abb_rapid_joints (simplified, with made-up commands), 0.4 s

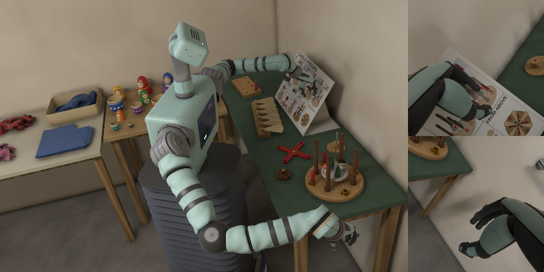R joints 45 50 -28 79 96 -77 -3, 574 -272 943, -1 0 -100, 72 70 0, 35, tips 12 15 104, 18 63 106, 4 63 105. L joints -14 71 23 112 83 -74 47, 399 510 1006, 7 -5 -100, -97 -23 -6, 18, tips 12 -18 104, 13 -60 105, 6 -37 62. Torso joints 297. Base. Camera 549 -1029 1897, -35 74 -57, 93 32 -16
T_ROB_R: MoveAbsJ [44.7,49.8,-28.0,79.2,96.4,-76.5,-2.8], v10, fine, tool0;
T_ROB_R: g_MoveTo 35.5;
T_ROB_R: Set_thumb [12.5,15.0,104.3];
T_ROB_R: Set_index [18.3,63.1,105.7];
T_ROB_R: Set_middle [3.8,63.0,105.1];
T_ROB_L: MoveAbsJ [-14.2,71.5,23.3,112.2,82.6,-73.6,47.4], v10, fine, tool0;
T_ROB_L: g_MoveTo 18.1;
T_ROB_L: Set_thumb [12.3,-17.8,104.5];
T_ROB_L: Set_index [12.8,-60.0,105.0];
T_ROB_L: Set_middle [5.6,-37.0,62.0];
Set_torso [297.5];
Set_base [0.0,0.0,0.0];

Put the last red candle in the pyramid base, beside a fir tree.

T_ROB_R: MoveAbsJ [44.7,49.8,-28.1,79.1,96.3,-76.6,-2.8], v10, fine, tool0;
T_ROB_R: g_MoveTo 35.1;
T_ROB_R: Set_thumb [12.5,15.1,104.3];
T_ROB_R: Set_index [18.2,63.1,105.6];
T_ROB_R: Set_middle [3.8,63.1,105.0];
T_ROB_L: MoveAbsJ [-30.3,66.6,40.0,113.0,80.9,-77.2,49.3], v300, fine, tool0;
T_ROB_L: g_MoveTo 18.2;
T_ROB_L: Set_index [12.8,-60.1,105.0];
T_ROB_L: Set_middle [5.6,-37.0,62.1];
